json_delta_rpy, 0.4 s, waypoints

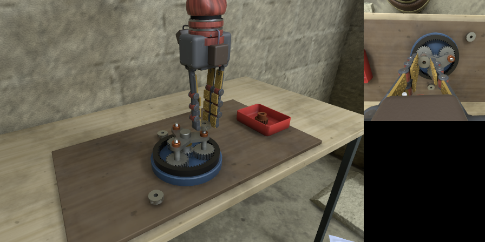R 531 -123 129, 1 0 -100, 47 88 1, 27. Base. Camera 349 308 367, 43 -78 -46, -88 -47 -3

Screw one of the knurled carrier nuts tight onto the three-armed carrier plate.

{"arm": {"position": {"x": -0.4, "y": 0.3, "z": -2.5}, "grip": 0.17}}
